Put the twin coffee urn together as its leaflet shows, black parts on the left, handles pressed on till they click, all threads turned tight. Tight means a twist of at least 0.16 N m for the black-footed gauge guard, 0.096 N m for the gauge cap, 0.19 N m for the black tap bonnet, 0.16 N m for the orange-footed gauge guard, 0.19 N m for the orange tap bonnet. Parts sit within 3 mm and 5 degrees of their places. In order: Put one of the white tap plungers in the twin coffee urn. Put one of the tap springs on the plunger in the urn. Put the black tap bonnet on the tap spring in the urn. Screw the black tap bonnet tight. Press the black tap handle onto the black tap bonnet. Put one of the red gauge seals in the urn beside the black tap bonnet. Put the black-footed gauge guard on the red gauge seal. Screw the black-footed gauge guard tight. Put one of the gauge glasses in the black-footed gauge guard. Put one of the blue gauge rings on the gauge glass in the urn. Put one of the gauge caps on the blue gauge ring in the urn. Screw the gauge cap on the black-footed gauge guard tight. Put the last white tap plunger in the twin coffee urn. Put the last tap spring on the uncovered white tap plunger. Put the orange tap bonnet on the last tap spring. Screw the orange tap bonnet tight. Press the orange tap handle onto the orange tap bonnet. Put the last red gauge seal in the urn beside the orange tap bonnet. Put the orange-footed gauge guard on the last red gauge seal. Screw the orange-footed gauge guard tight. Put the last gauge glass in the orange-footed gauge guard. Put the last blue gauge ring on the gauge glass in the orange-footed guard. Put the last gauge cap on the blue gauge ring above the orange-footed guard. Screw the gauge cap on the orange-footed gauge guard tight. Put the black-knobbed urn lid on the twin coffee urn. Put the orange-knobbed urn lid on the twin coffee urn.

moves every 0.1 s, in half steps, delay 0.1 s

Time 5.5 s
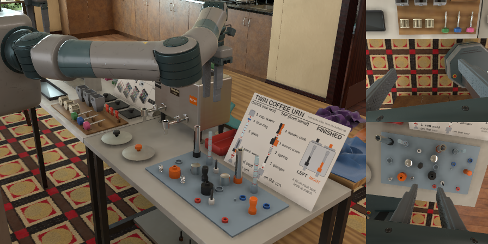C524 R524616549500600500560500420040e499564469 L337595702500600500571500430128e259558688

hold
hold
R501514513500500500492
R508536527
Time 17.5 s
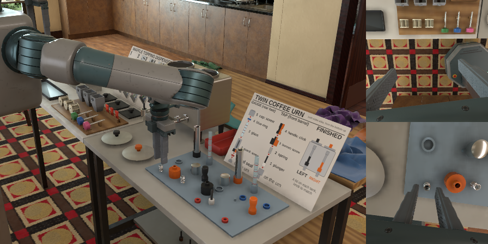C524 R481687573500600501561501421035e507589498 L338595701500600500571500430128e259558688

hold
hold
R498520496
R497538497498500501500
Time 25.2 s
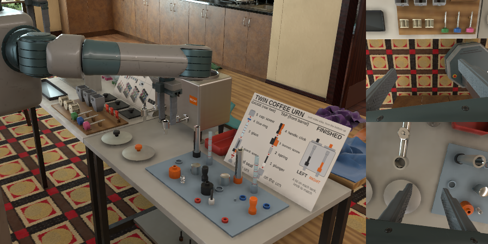C524 R488664604500600501566501425061e509579522 L338595702500600500571500430128e259558688

R564530374
R564528374
R564530374500498500500
R563530373500496500500
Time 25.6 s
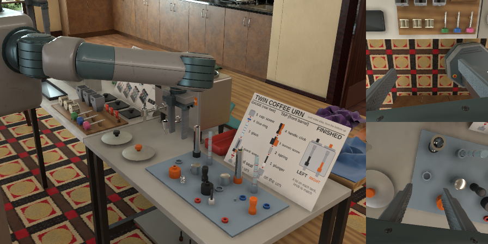C524 R499669583500600501567500426061e509580501 L338595702500600500571500430128e259558688

R563530373
R565530372499496498500e473496393
R564530374
R564532374
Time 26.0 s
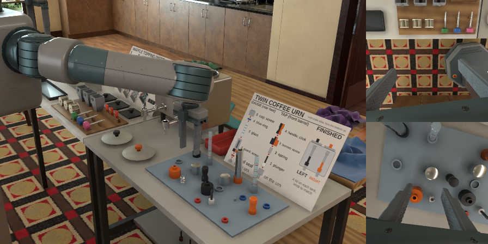C524 R510674563500600501569500427061e504580481 L338595701500600500571500430128e259558688

R562534375500498500500
R557536384500496500500
R549538401
R536532429
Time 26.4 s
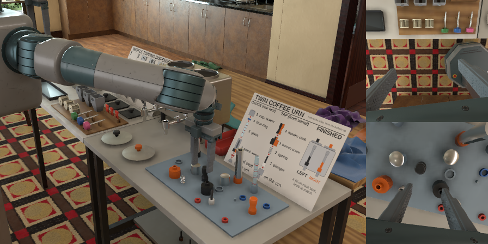C524 R519680545500600501570501429061e500580470 L338595701500600500571500430128e259558688

R520520458499498498500
hold
hold
hold
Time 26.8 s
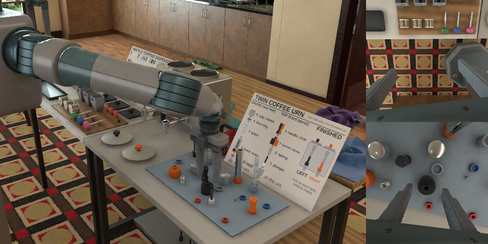C524 R523683538500600501571500429061e497581464 L338595701500600500571500430128e259558688

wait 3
R498498501
hold
hold
R498498501
hold
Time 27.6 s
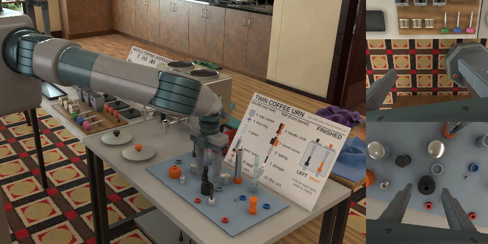C524 R523683538500600501571500429061e497581465 L338595701500600500571500430128e259558688

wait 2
R497522499
R497544497498500501500
R497558497
R497556497
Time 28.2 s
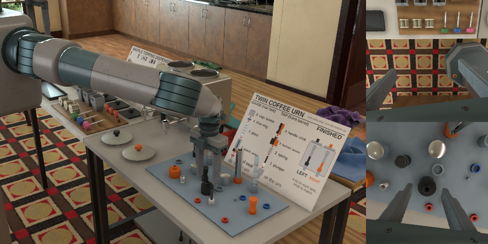C524 R523688538500600500571500429061e498583467 L338595701500600500571500430128e259558688

R497546499e509510520
R498536496
R500520500
hold
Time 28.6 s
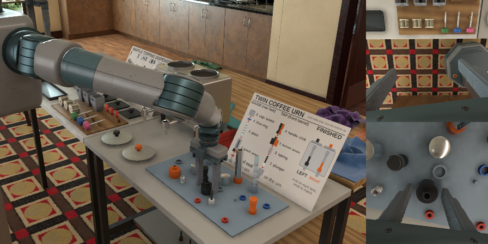C524 R522695538500600500571500429061e499584469 L338595701500600500571500430128e259558688

hold
hold
R499498498501500502460
R497498499501500502460
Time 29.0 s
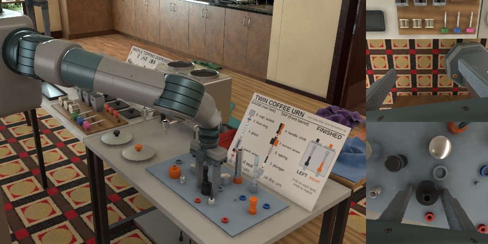C524 R522696538500600500571500429061e499584470 L338595701500600500571500430128e259558688

R499498498500500500460
R497498499500500500490
R499492498500500500490
R499468498500500500490
R499436503
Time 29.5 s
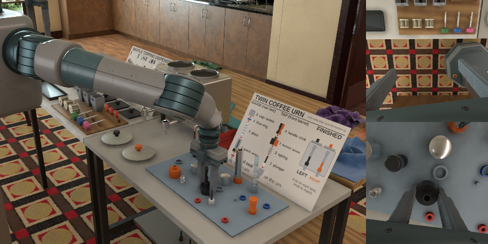C524 R522696538499600500571500429042e499584469 L338595701500600500571500430128e260558688

R489408520500496500500
R475398542500490500500
R461412573500486500500
R447436597500486500500
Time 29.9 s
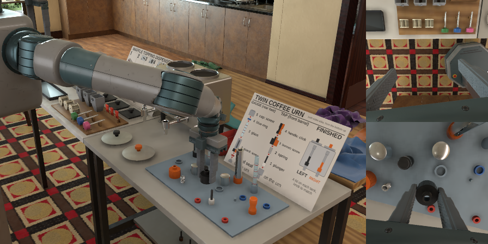C524 R521684541500600500572500431042e498581467 L338595701500600500571500430128e260558688

R439458613500488500500e535494583
R436470619500488500500
R435472622500488500500
R434474620501486502500
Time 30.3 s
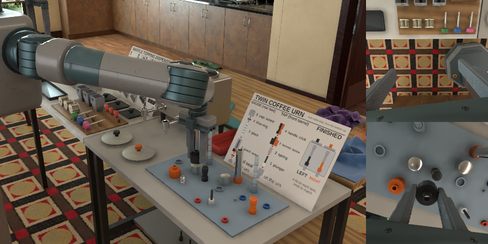C524 R512675559500600500577500437042e503580478 L338595702500600500571500430128e260558688

R435474622501486502500
R435474622501488502500
R435474622502488499500
R435474622502488499500e510496634
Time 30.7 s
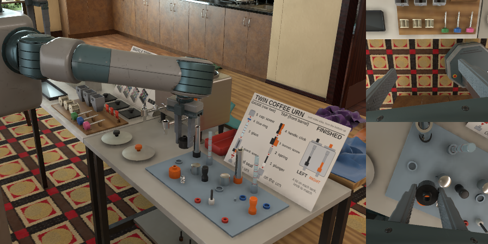C524 R501671579499600500582500443042e508580497 L338595702500600500571500430128e259558688

R435474622502488499500e505492632
R435474622501488502500
R434474620501486502500
R435474622502486499500
